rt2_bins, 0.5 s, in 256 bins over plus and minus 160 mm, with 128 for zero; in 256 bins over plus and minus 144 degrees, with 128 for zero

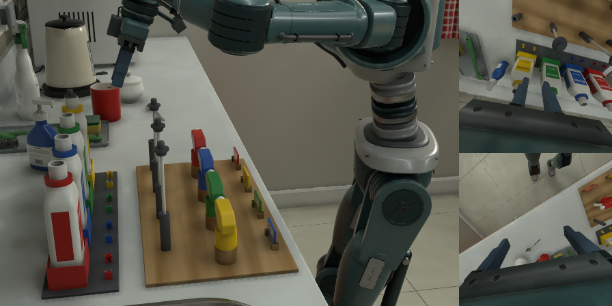R 370 -190 317, 0 0 -100, 0 100 0, 110. L 538 235 246, 33 11 -94, -31 95 0, 28. Base. Camera 166 1354 569, 13 -91 -38, -99 -14 0

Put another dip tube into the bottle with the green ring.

0 128 128 128 128 128 128 0 75 132 123 128 128 131 190 128 128 128
